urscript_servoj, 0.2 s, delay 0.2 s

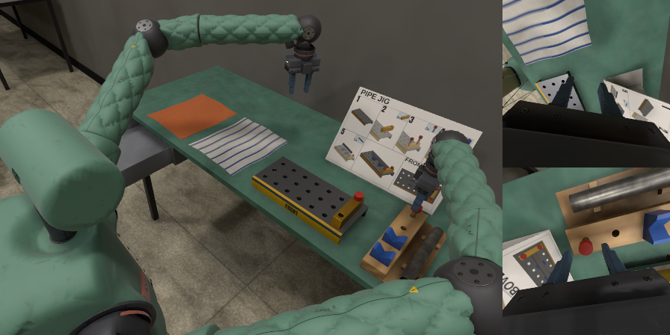R joints 111 25 -115 70 113 -82 115, 965 -157 961, 0 0 -100, -97 -25 0, 56. L joints 127 44 -117 82 115 -93 108, 861 349 1130, 0 0 -100, 96 -27 0, 46. Torso joints 514. Base. Camera 141 -471 1665, 42 64 -64, 85 -52 4
servoj([1.9353, 0.4445, -2.0027, 1.2227, 1.9677, -1.4356, 2.0031]) # right
rq_move(125) # right
servoj([2.2123, 0.7623, -2.0360, 1.4364, 2.0061, -1.6273, 1.8819]) # left
rq_move(149) # left
set_torso([0.514])
set_base([0.000, 0.000, 0.0000])

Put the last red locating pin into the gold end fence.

servoj([1.9206, 0.4460, -2.0222, 1.2373, 1.9593, -1.3996, 2.0105]) # right
servoj([2.2123, 0.7632, -2.0361, 1.4379, 2.0057, -1.6266, 1.8825]) # left
set_base([0.000, 0.000, -0.0002])
